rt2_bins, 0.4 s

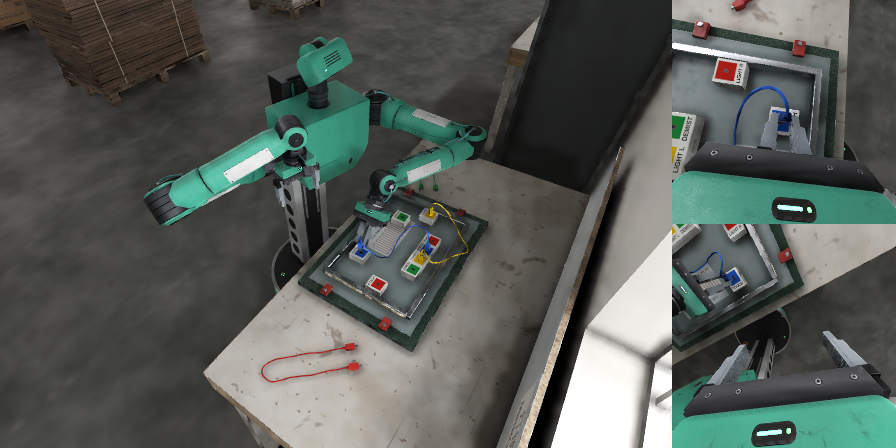R 333 -278 298, 0 0 -100, 0 -100 0, 110. L 450 -128 81, 17 -55 -82, -96 -28 -1, 17. Base. Camera 1093 -696 1053, -56 41 -72, 61 79 -3

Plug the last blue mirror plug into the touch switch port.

0 128 128 128 128 128 128 0 129 129 117 127 130 132 255 128 128 128
